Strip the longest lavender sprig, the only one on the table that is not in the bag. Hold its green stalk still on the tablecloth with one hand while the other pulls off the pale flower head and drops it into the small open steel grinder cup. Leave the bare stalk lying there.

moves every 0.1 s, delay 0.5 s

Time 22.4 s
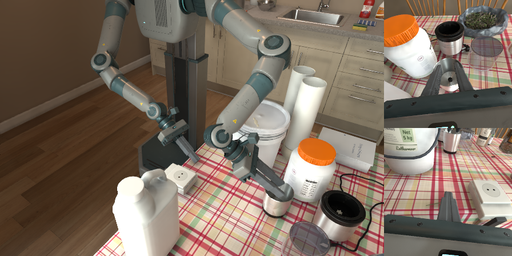C537 R509684441563551442432500426000e404621531 L573662386576561478472500404035e570579459

R499498501 L489489498500505501500
R499495501 L477480495501510502500
R499489501 L461470493501516503500
R498483503 L452467493501519503500
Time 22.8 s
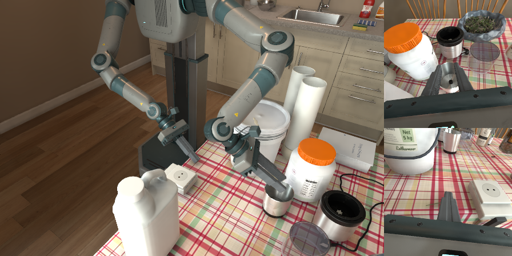C537 R509684441563551442432500426000e404621531 L573657386576561478472500404035e572577459

R488478508 L446470497501522503500
R475477513 L445477502501523503500e503489500
R463475520 L446485508502523503500e502492500
R456474524501499500540 L447492514502523502500e503495501
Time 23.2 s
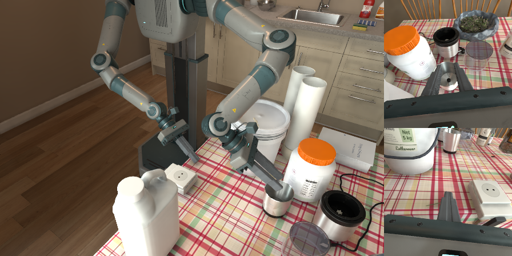C537 R509684441563551442432500426000e404621531 L569653385573563473465500406035e573575460

R452473528501499500540 L449500519502523502500e502499501
R450474530501499500540 L451507524501523502500
R449474532501499500523e442485520 L454513529501523501500
R449473534 L455518534501524501500
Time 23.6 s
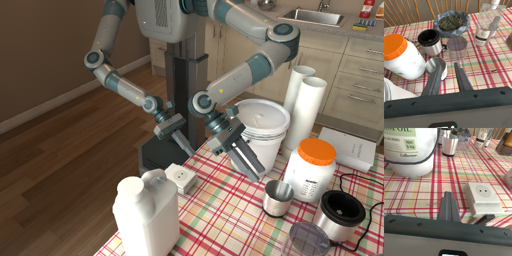C537 R504677444563551442432499427000e397619531 L550644384561566456442499419035e574571460

R450473535501499500500 L458522539501524501500
R452472536 L461526543501524501500
R454472536501499500500 L466529547500523500500
R456473535e453473527 L470531550500523500500
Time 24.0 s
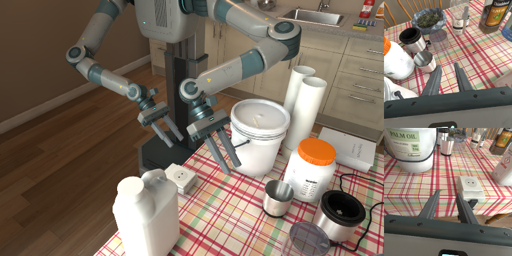C537 R486668453563552442432500426059e377615536 L532644390545568442421499438035e576570460

R462475532501499500500e460475525 L475532554499523500500
R469478527e468478521 L480532556499524500500
R481486518e481484512 L486531559499524500500
Re491490505 L493529560498524500500
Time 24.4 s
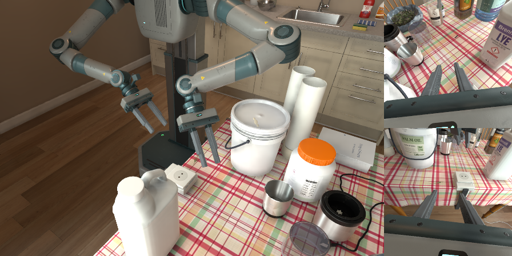C537 R469659465563553443433500426060e357609545 L517652403526568432407499464035e577573462

R498498503 L500526560498523500500
L505522558497522500500
L508515550497519501500
L508509540498515501500
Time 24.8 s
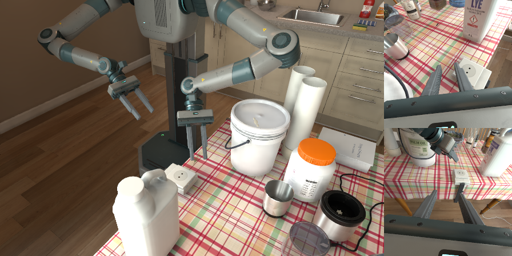C537 R456650475563553444433500426060e342601555 L509664422506567426400500491035e579578464

L506504524
hold
L500499503500501500500
hold
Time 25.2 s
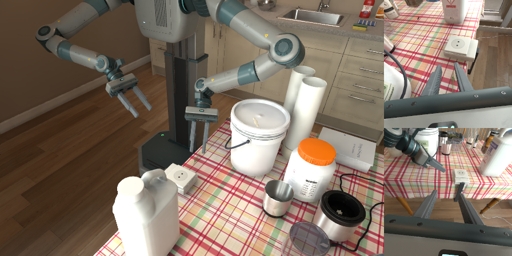C537 R454649476563554444433501425060e339599556 L509673443486565426402500519035e585582470

hold
L500499501
hold
L501500501
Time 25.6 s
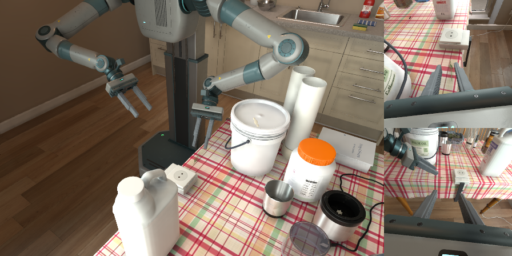C537 R454649476563554444433501425060e339599556 L511675451478564427404500529035e589582474

R500500501
hold
hold
R500499502
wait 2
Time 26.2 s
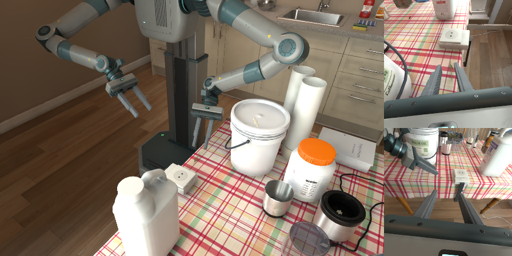C537 R454649476563554444433501425060e339599556 L511675451477564427404500529035e589582474

L496507497499500500481
L492516493499501500500e487510491
L491523491
L492523492
L495519496
L497513499
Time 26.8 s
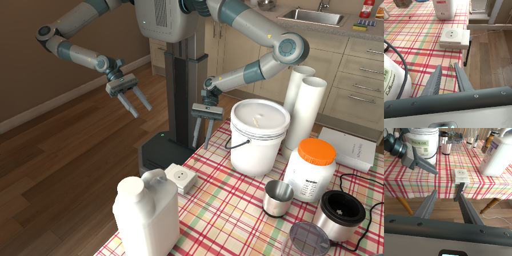C537 R454650476563554444433501425060e339599556 L511675451477564427404500529035e589582475

hold
hold
hold
L500502501501500500484
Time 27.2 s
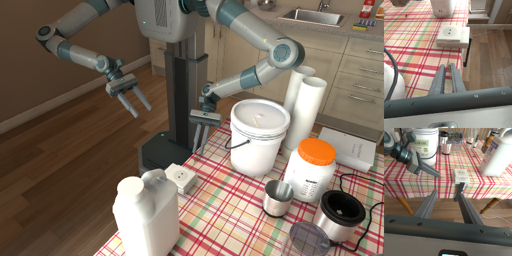C537 R454650476563554444433501425060e339599556 L508682447477563426405500530016e585586472

hold
hold
hold
hold
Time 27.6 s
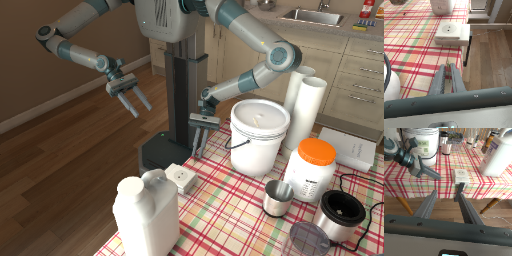C537 R454649476563554444433501425060e339599556 L508685447477563426405500530016e583588471

L499498501
L499491501
L499480501
L500471502
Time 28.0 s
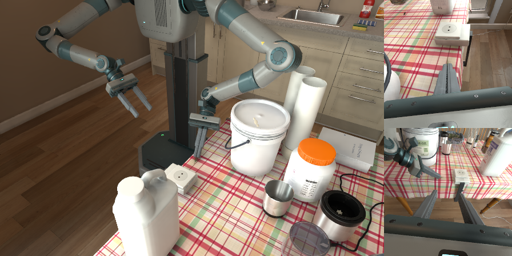C537 R454650476563554444433501425060e339599556 L508685447477563426405500530001e583588471

L501476502
hold
hold
hold
L498491490500496500500
